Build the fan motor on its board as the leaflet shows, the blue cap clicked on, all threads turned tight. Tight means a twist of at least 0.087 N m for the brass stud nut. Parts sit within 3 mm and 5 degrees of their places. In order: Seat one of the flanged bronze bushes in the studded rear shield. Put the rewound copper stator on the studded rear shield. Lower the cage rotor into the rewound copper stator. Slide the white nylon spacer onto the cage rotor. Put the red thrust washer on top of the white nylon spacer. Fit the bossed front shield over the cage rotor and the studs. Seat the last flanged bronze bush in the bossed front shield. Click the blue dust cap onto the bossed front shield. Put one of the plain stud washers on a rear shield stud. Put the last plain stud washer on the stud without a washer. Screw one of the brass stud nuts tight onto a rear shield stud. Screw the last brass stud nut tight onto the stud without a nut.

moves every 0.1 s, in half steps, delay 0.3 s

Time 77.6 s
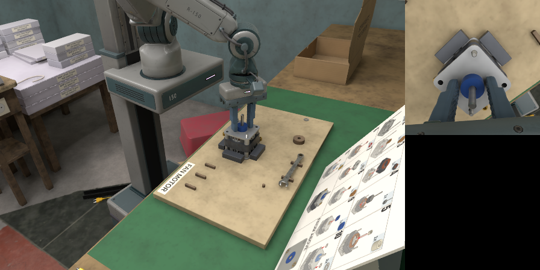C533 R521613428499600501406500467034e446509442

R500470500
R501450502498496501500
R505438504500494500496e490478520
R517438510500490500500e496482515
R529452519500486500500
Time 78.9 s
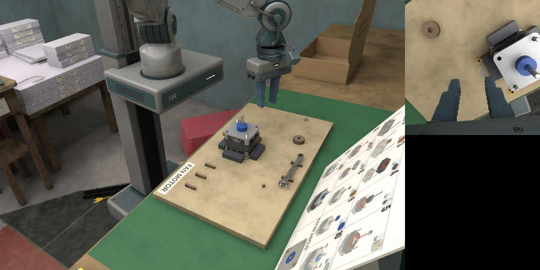C533 R540603441499600500414499449030e459506444

R582544554500484497500
R579542551499486498500
R572540549500486500500e581542503
R563534543500486500500e570542504
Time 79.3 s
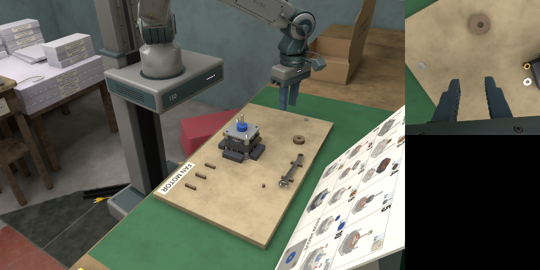C533 R558613452499600500420500440030e477514441

R547526530500488500500
R531516519499492498500
R514506509500496497500
R504502502
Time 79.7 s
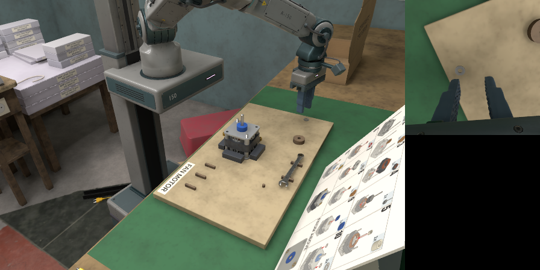C533 R572621462499600500427499432030e494522441

R500500500
hold
R498502501
R500508500
